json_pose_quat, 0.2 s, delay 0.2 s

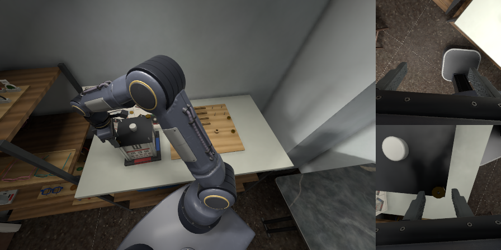R 493 -38 1062, 0 0 -100, -94 35 0, 46. L 424 332 1174, 0 0 -100, 0 -100 0, 110. Base. Head -42 52. Camera 29 -49 1602, 45 -41 -79, -67 -74 0
{"right": {"position": [0.493, -0.038, 1.062], "rotation": [0.001, 0.572, -0.820, 0.000], "gripper": 0.046}, "left": {"position": [0.424, 0.332, 1.174], "rotation": [0.001, 1.000, 0.000, -0.001], "gripper": 0.110}, "base": [0.000, 0.000, 0.000], "head": [-0.736, 0.907]}

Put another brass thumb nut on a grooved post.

{"right": {"position": [0.467, -0.094, 1.095], "rotation": [0.001, 0.597, -0.802, 0.000]}, "left": {"position": [0.423, 0.332, 1.174], "rotation": [0.000, 1.000, 0.000, 0.000]}}
